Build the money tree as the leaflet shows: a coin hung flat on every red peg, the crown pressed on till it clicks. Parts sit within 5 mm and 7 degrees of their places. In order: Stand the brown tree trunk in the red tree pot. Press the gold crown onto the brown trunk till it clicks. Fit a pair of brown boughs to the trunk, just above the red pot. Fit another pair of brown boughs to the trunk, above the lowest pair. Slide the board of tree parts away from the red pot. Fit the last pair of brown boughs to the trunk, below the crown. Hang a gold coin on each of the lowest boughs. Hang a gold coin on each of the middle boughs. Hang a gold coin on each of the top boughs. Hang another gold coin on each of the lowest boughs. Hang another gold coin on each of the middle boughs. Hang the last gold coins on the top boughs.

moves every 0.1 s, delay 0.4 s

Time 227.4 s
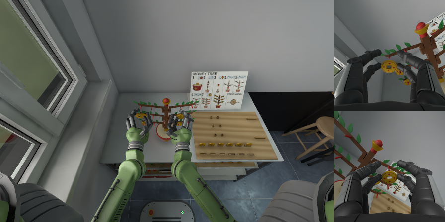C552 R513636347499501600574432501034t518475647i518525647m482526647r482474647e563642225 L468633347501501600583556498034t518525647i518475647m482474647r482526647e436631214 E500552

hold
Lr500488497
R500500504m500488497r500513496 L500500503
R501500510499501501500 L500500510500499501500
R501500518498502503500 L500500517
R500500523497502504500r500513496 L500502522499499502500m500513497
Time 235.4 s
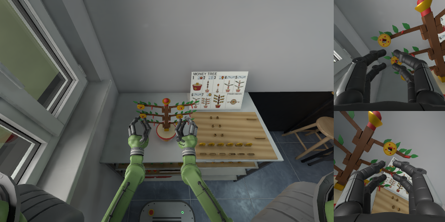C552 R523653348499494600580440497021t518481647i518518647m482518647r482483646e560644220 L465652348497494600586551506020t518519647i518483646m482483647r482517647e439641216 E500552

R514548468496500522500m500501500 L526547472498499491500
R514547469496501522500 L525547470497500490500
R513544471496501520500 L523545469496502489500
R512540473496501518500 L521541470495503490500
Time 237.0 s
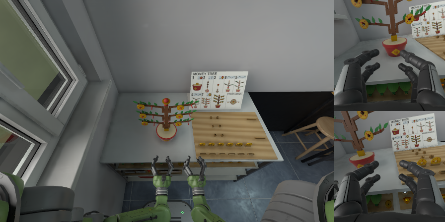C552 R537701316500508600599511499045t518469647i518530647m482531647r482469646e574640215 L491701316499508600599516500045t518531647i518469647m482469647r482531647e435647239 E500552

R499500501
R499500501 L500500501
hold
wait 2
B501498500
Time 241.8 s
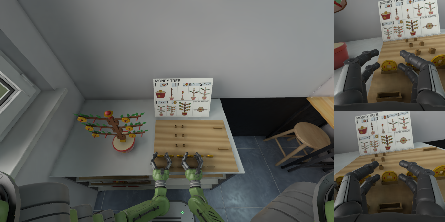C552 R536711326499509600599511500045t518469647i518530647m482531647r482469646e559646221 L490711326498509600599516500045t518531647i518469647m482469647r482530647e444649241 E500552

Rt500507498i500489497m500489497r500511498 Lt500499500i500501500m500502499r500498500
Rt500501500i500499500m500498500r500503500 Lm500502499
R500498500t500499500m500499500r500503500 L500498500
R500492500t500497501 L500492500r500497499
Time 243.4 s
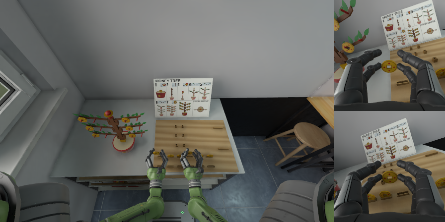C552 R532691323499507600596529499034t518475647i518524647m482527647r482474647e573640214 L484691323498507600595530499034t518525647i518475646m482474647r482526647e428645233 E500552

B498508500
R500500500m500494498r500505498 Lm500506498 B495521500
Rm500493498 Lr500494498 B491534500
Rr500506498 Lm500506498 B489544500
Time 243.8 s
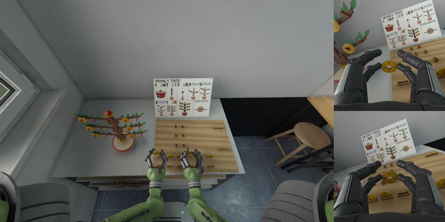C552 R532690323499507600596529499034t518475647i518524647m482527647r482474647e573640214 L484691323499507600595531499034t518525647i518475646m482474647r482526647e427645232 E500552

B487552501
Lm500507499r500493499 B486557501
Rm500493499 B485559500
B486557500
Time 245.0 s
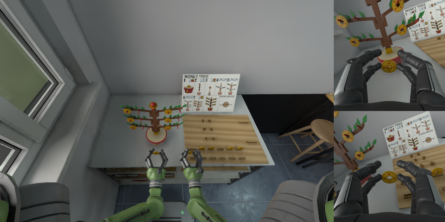C552 R533690323499507600596529499034t518475647i518524647m482526647r482474647e575640215 L485691323499507600595530499034t518525647i518475646m482474647r482526647e429645233 E500552

hold
Rr500509498
hold
Rm500491498
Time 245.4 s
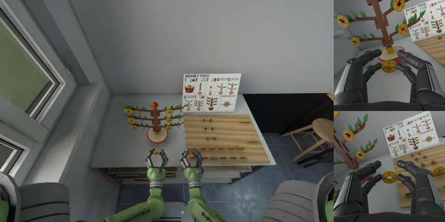C552 R532691323499507600596529499034t518475647i518524647m482526647r482474647e572640214 L484691322499507600595531499034t518525647i518475646m482474647r482526646e426645232 E500552

Lm500509497
Lr500491498
hold
Rr500510498 Lm500509498
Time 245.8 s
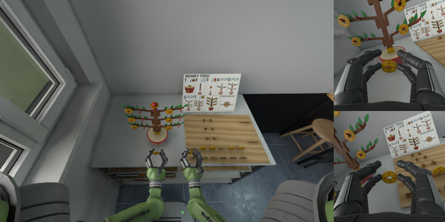C552 R532690323499507600596529499034t518475647i518524647m482526647r482474647e574640215 L484691323499507600595530499034t518525647i518475646m482474647r482526646e428645233 E500552

hold
R499499501500500501500 L498499501500500501500m500510498
R497496503500500503500 L496497503500500502500
R495493507501500506500m500490497 L494494506501500504500
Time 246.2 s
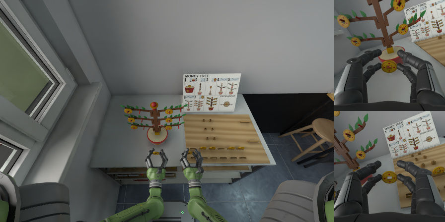C552 R532691323499507600596529499034t518475647i518524647m482526647r482474647e573640214 L484691323499507600595531499034t518525647i518475646m482474646r482526647e427645232 E500552

R493490511501501509500r500510497 L490491510501500507500r500490498
R490486515501501513500 L486488514501501511500
R487482519501501516500 L481484518502501513500
R486480521502501518500 L479482520503501514500
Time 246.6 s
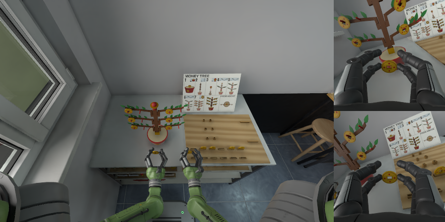C552 R531689324499507600595532499034t518475647i518524647m482526647r482474647e573640214 L483690324499507600595533499034t518525647i518475646m482474647r482526647e427644232 E500552

R485480521502501519500 L479482521503501515500
R486482520501501518500m500489497 L481483519502500514500
R489484517501500515500 L484486516502500512500r500489498
R492488512501500511500 L488489513502500509500
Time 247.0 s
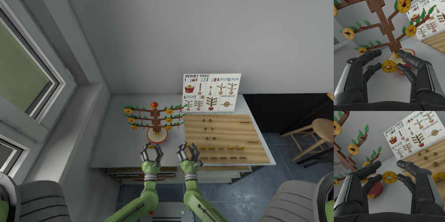C552 R526683331499504600586550498034t518475647i518524647m482526647r482474647e570642216 L477684330499504600588548499034t518525647i518475646m482474647r482526647e427643226 E500552

R494492508501500507500 L492492508501500506500
R496495505501500505500 L495495505501500504500m500511497
R499497502r500511497 Lr500489497
L499499500500500500500
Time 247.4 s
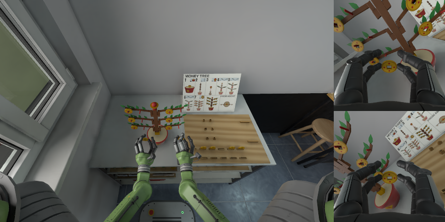C552 R521676339499502600572570499034t518475647i518524647m482526647r482474647e566644220 L469678338499501600577563500034t518525647i518475646m482474647r482526647e432642218 E500552

hold
hold
Rm500488497
R500500500 Lr500489496
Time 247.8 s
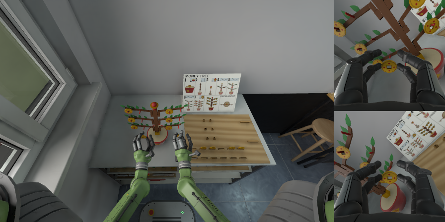C552 R520674341499501600567574500034t518475647i518524647m482526647r482474647e564644222 L468676340499500600574567501034t518525647i518475646m482474647r482526647e435642217 E500552

R500501506500500501500 L501500505500500501500
R500501513500499502500 L501500513499500502500
R500502519500498503500 L500501520498500502500m500512497
R500502523501498503500 L500501523498500503500r500489497
R501502521 L501501520
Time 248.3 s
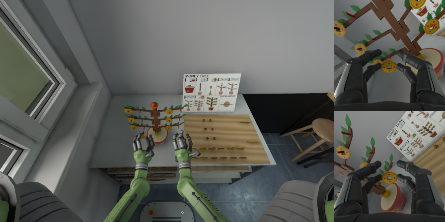C552 R520674341499501600567574500034t518475647i518524647m482526647r482474647e564644222 L467676340499500600574567501034t518525647i518475646m482474647r482525647e435642217 E500552

R501501515500499501500 L500501515499500501500
R500501510r500512497 L500501511
R500500508 L500500508
R500501507 L500500507r500488497
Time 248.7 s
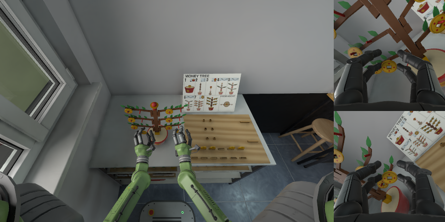C552 R520675348497500600565576502034t518475647i518524647m482526647r482474647e559646225 L468677348499502600572569500034t518525647i518475646m482474647r482525646e439644221 E500552

R500502506m500487497 L500502506
L500502504
R500500501
Lm500513497
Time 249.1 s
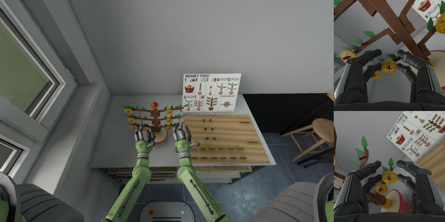C552 R520675354496500600564577503034t518475647i518524647m482526647r482474647e556647228 L468677353499502600571570499034t518525647i518475646m482474647r482525646e442645225 E500552

hold
hold
hold
R500500499 L500499499
R500500498 L500499498
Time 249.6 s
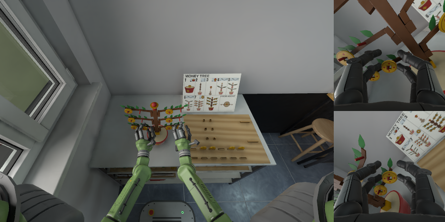C552 R520676356496500600564577502034t518475647i518524647m482526647r482474647e555647229 L468678355499503600571570499034t518525647i518475646m482474647r482525646e443646226 E500552

hold
R500499499r500513496
hold
hold
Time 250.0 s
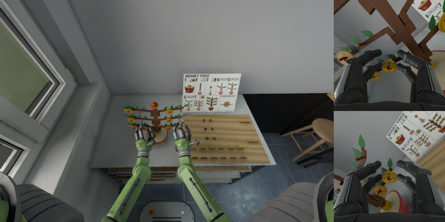C552 R520676356496500600564577502034t518475647i518524647m482526647r482474647e555647229 L468678355499503600571570499034t518525647i518475646m482474647r482526646e443646226 E500552

Rt500496500i500505500m500491497r500508497 Lt500505500i500496500m500508497r500492498
Rt500493500i500508500m500495498r500504498 Lt500507500i500493501m500505498r500496499
Rm500496498r500503498 Lt500506500i500494500m500503498r500497499
Rm500497498r500502498 Li500496500m500502498r500498499
Rm500498498r500502499 Lm500501499r500499499
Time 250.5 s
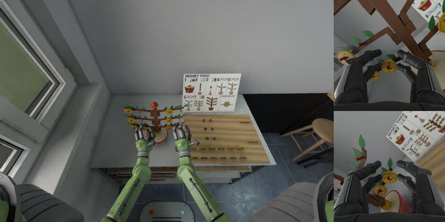C552 R520676355496500600564577502034t518475647i518525647m482526647r482475646e555647229 L468678355499503600571570499034t518525647i518475646m482474647r482526646e442646226 E500552

Rm500500499r500501499 Lm500500499r500500499
Rm500501500r500500499 Lr500501500
Rm500501500r500499500 Lm500499500r500501500
Rm500502500r500498501 Lm500498501r500502500
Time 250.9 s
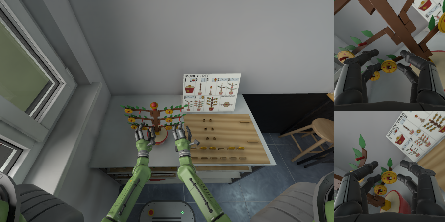C552 R520676355496500600564577502048t518468647i518532647m482526646r482473645e555647229 L468678355499503600571570499047t518532647i518468647m482474645r482527646e442646226 E500552

Rm500503501r500497502 Lm500496501r500503500
Rm500504501r500497501 Lm500496501r500504501
Rr500497501
hold
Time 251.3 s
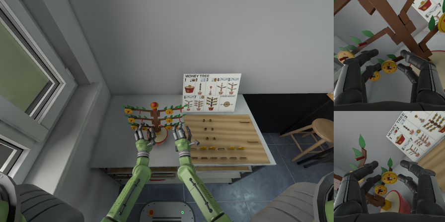C552 R520676355496500600564577502048t518468647i518532647m482528645r482472645e555647229 L468678355499503600571570499048t518532647i518468647m482473645r482528646e442646226 E500552

R500500495t500505500i500495500m500496500r500504500 L500500496t500495500i500505500m500504500r500495500
R500500486501500500500 L500500486
R499501481502501500500t500505500i500495500r500505500 L499501481502500500500t500495500i500505500m500504500r500494500
R497502485502501499500t500505500i500495500m500496500r500505500 L497502485503500499500t500495500i500505500m500504500r500494500
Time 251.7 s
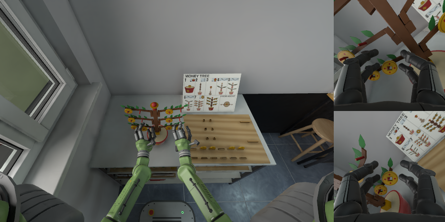C552 R520676355496500600564577502048t518468647i518532647m482531646r482469646e555647229 L468678355499503600571570499048t518532647i518468647m482469646r482532647e442646226 E500552

R496503492502500499500t500505500i500495500m500496500r500505500 L497504492503500499500t500495500i500505500m500504500r500495500
R496503497503500499500t500505500i500495500m500496500r500505500 L496505496502499499500t500495500i500505500m500504500r500494500
R496504499503501499500t500505500i500495500m500496500r500505500 L497505498502500499500t500495500i500505500m500504500r500494500
R496504499502501499500t500505500i500495500m500496500r500505500 L497504499503500499500t500495500i500505500m500504500r500494500
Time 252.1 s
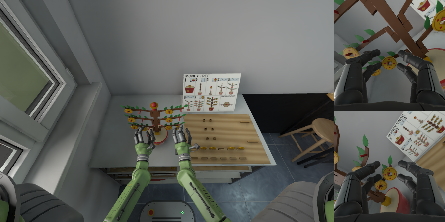C552 R520676350497499600564577503038t518474647i518527647m482527646r482473647e557647227 L467678349499501600572570500038t518526647i518473647m482473646r482526647e441645223 E500552

R496503499502501499500t500505500i500495500m500496500r500505500 L497503500t500495500i500505500m500504500r500494500
R497503499t500505500i500495500m500496500r500505500 L497503499502500500500t500495500i500505500m500504500r500494500
R497502500501500499500t500505500i500495500m500496501r500505500 L498502500502500499500t500495500i500505500m500504501r500494500
R498502501501500499500t500505500i500495500m500496501r500505500 L498502500502500499500t500495500i500505500m500504501r500494500
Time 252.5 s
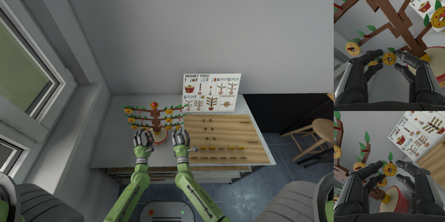C552 R518678349498495600565575505025t518480647i518521647m482523646r482479647e557647228 L466680348499498600573569502025t518520647i518479647m482478646r482519647e440645222 E500552

R499501502501501499500t500505500i500495500m500495500r500505500 L498502501t500495500i500505500m500505500
R499500502t500503500i500495500m500494500r500505500 L499502502t500497500i500505500m500506500
R499500502m500494500 L499500502501500500500m500506500
Rt500502499i500497499m500498499r500502499 L500500502
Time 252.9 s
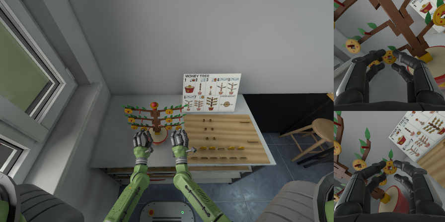C552 R517679349498493600567574506013t518487647i518516647m482518647r482485647e557648230 L465681348498495600574568505013t518513647i518485647m482482647r482512647e441646224 E500552

R500500502t500501500i500499500m500497500r500501500 L500500502
R500500503t500499500m500498500 L500500503
R500500504t500499500 L500500504
R500500505 L500500505
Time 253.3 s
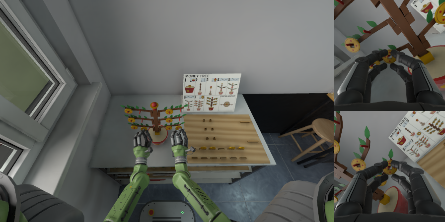C552 R516679350499493600567574506004t518490647i518510647m482512647r482490647e556648231 L464682349498493600573568506004t518510647i518490647m482488647r482509647e442646224 E500552

R500500505 L500500505
R500500505 L500500505
R500500504 L500500504
R500500502
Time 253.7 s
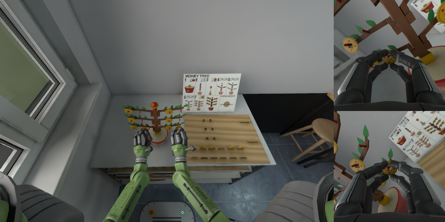C552 R516680351499493600567574506004t518490646i518510647m482510647r482490647e555648232 L464682351498493600574568506003t518510647i518490647m482490647r482509647e443646226 E500552

R500500496 L500500495
R500500484 L500499484
R499501477 L499501477
R495505480 L495505481
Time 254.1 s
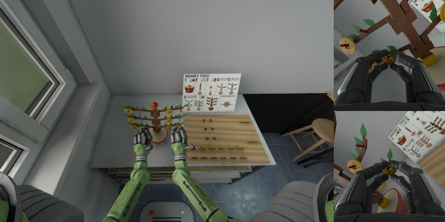C552 R516680354499493600567574506004t518490646i518510647m482509647r482490647e554648234 L464682353498493600573568506003t518510647i518490647m482490647r482509647e444647228 E500552

R490507489501500500500 L491509489
R488510496 L490511496
R490509500 L492510499
R495505501 L496505500
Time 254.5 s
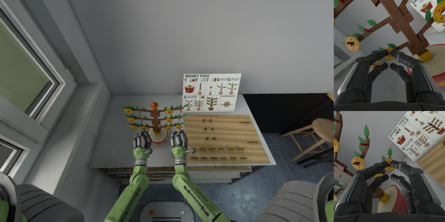C552 R516680348499493600567574506004t518490646i518510647m482509647r482490647e556648231 L464683347498494600573568505003t518510647i518490647m482490647r482509647e442646224 E500552

L499501500
hold
hold
R504501496500500497500t500495500i500505500m500505500r500495500 L504501496499500498500t500504500i500496500m500496500r500504500
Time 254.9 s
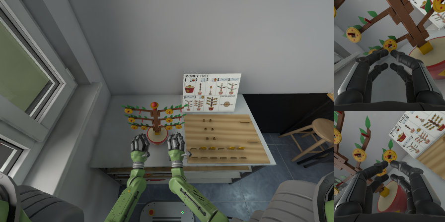C552 R512684346499492600567574506004t518490646i518510647m482509647r482490647e556648234 L460687345498493600574568506003t518510647i518490647m482490647r482509647e443646222 E500552

R507504493499500494500t500490500i500510500m500511500r500490500 L508503493499500495500t500510500i500490500m500491500r500510500
R511507489498500491500t500485500i500515500m500515500r500485500 L514505489498500492500t500514500i500485500m500486500r500515500
R516509486497501488500t500484500i500517500m500517500r500483500 L519507486498500489500t500516500i500483500m500483500r500518500
R521512481497501484500 L525509482497500486500t500512500
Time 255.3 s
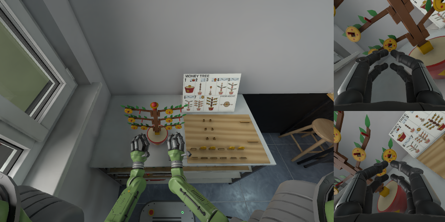C552 R511684346499492600567574506004t518490646i518510647m482510647r482490647e555648235 L460687345498493600574567506004t518510647i518490647m482490647r482509647e443646223 E500552

R525515477496501481500 L529511479496500483500
R527516476496500479500 L532513478496501482500i500497500
R528516476496500478500 L533514478496501481500
R527516476496500478500 L532514478496500482500
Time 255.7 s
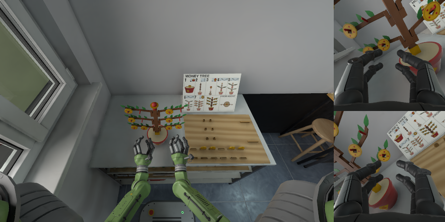C552 R517688341499496600578562503038t518473646i518526647m482526647r482474647e558648230 L467690340498497600582557504037t518527647i518474647m482474647r482526647e439646223 E500552

R524515477496500480500 L530513479496500483500
R521513481496499483500 L525511483496500485500
R517511485497499487500 L520509486497500488500
R511507489498500491500 L514506491498500492500
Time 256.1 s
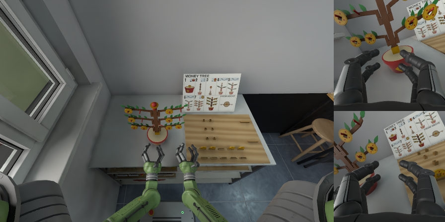C552 R528695331499503600594535500045t518470646i518531647m482531647r482470647e564645222 L480696330498503600594533501045t518531647i518470647m482470647r482531647e434646230 E500552

R507504493499500494500 L509504494499500495500
R503502497500500497500
R501501499 L501501499
hold
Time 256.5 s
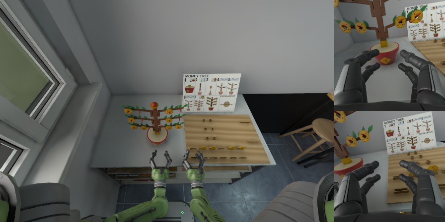C552 R537701323499508600599513500045t518470646i518531647m482531647r482470647e565642214 L490700323499508600599514500045t518531647i518470647m482470647r482531647e435647237 E500552

L500500500
hold
hold
R500500500
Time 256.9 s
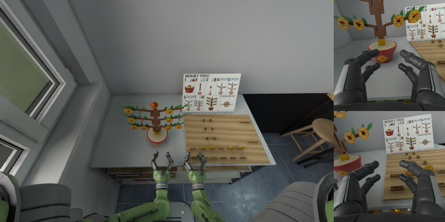C552 R538701322499509600600509500045t518470646i518531647m482531647r482470647e565642212 L492701322499509600599511500045t518531647i518470647m482470647r482531647e437648238 E500552

R500500501 L499500501
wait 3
B500498500
B501490500
B502479500
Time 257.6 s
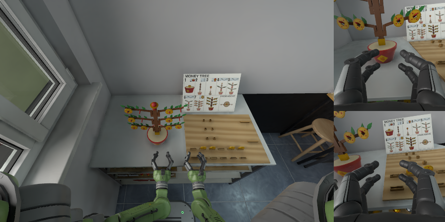C552 R538701322500508600600509500045t518470646i518531647m482531647r482470647e565642212 L492701323499509600599511500045t518531647i518470647m482470647r482531647e437648238 E500552

L503499500500500500500 B503468500
B504459500
B505451501
B506445501
B506441500
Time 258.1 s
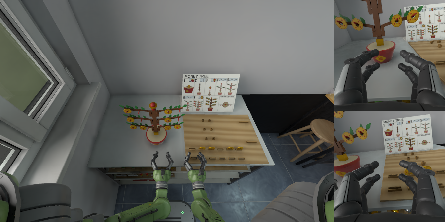C552 R539701322500508600600508500045t518470646i518531647m482531647r482470647e567642212 L493701323499509600599510500045t518531647i518470647m482470647r482531647e439648238 E500552

B506440500
B506441500
B506443501
B505448501
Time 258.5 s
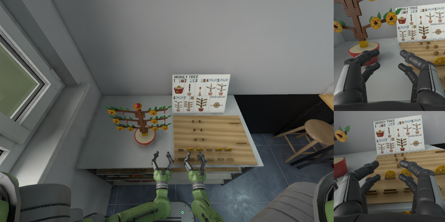C552 R538701322500509600600509500045t518470646i518531647m482531647r482470647e565642212 L492701323499509600599510500045t518531647i518470647m482470647r482531647e437648238 E500552

B505455500
B504463500
R497499500500500499500 B503473500
B501484500
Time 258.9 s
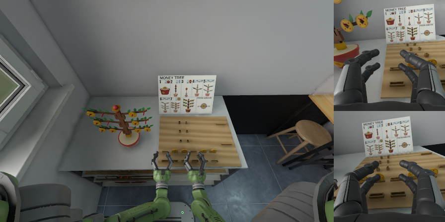C552 R538701322499509600600509500045t518470646i518531647m482531647r482470647e564642212 L491701323499509600599511500045t518531647i518470647m482470647r482531647e436648238 E500552

hold
L497500499
hold
hold
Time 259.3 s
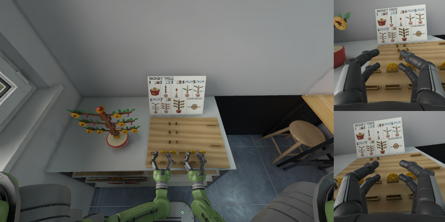C552 R537702322499509600600509500045t518470646i518531647m482531647r482470647e564642212 L491701322499509600599511500045t518531647i518470647m482470647r482531647e436648238 E500552

hold
hold
hold
hold
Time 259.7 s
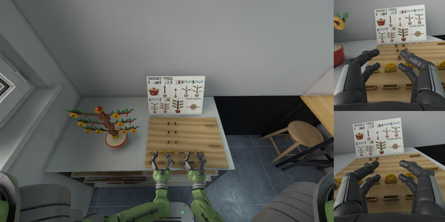C552 R538701323499509600600508500045t518470646i518531647m482531647r482470647e564642212 L491701323499509600599510500045t518531647i518470647m482470647r482531647e436648238 E500552

hold
R499505504500500501500 L499506504
R500511509500500502500 L499512509
R500516514500500502500 L500517514
